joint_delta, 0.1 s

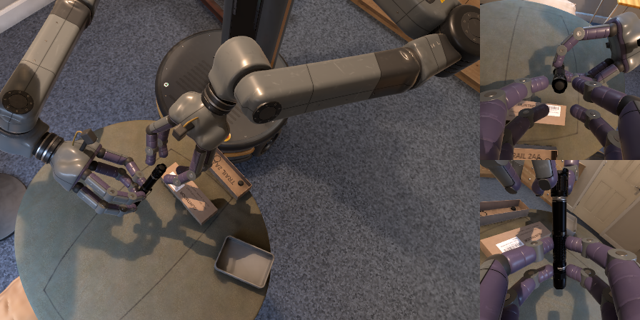R joints 50 -11 -34 51 85 -80 -18, 647 293 101, -31 88 -37, 74 46 48, 11, tips 22 -15 175, 22 15 175, -22 16 175, -22 -18 175. L joints -32 75 31 127 -112 60 -57, 567 310 167, 59 -14 -80, -1 -99 17, 31, tips 22 25 176, 22 -25 176, -22 -25 175, -22 25 176. Torso joints 538. Camera 731 563 894, -35 -19 -92, -67 74 10

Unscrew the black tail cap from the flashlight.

R500500500501500500501489t500525488i501465480m501462478r501535482 L477495522492509491258501t500501500i500500500m500500500r500500500
